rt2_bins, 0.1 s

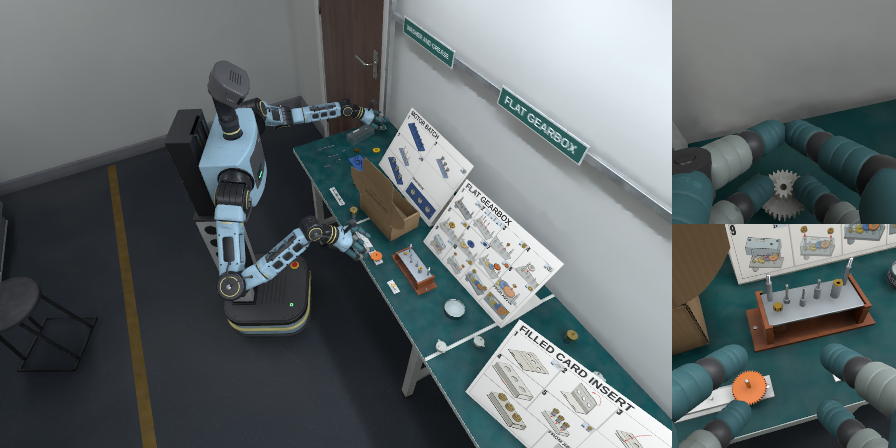R 499 -289 155, 79 14 -60, 17 -98 0, 39, tips 19 -28 131, 19 28 131, -19 28 131, -19 -28 131. L 631 547 56, 85 14 -51, 16 -99 0, 0, tips 19 7 131, 19 -7 131, -19 -14 132, -19 13 131. Base. Camera 445 -1121 1259, -3 64 -76, 100 0 -4

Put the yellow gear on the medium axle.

0 128 128 128 128 128 128 165 128 128 128 128 128 128 128 128 128 128 128 128 119 115 140 128 128 122 255 128 128 128 128 128 128 128 128 128 128 128 128 128 128 128
